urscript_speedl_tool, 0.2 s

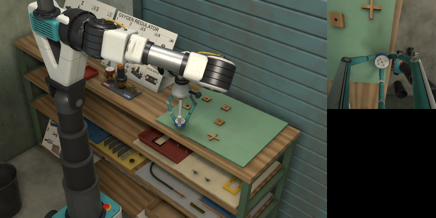R 79 1076 1390, 0 100 0, -92 0 -40, 44, tips 0 -27 199, 25 15 199, -25 14 199. Base. Camera 1971, 0 59 81, 100 -1 0

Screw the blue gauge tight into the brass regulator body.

speedl(in_tool([-0.042, 0.014, -0.093, 0.00, 0.00, -0.27]), a=5)
rq_move(213)
set_thumb([0.000, 0.000, 0.000])
set_index([0.000, 0.000, 0.000])
set_middle([0.000, 0.000, 0.000])
set_base([0.000, 0.000, 0.00])
